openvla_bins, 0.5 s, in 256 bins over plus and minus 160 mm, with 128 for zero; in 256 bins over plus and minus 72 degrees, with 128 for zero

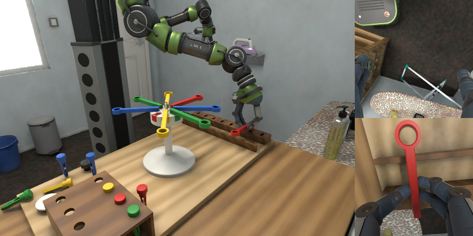R 250 25 820, 3 91 40, -69 -27 67, 6, tips 0 -11 145, 12 12 146, -12 12 147. L 175 -381 1313, 3 91 40, 51 -36 78, 126, tips 0 75 145, 12 -74 147, -12 -74 147. Base. Camera 449, -3 -91 -41

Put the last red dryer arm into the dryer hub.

92 42 87 131 192 139 0 128 128 128 128 128 128 128 128 128 128 128 128 128 128 128 255 128 128 128 128 128 128 128 128 128 128 128 128
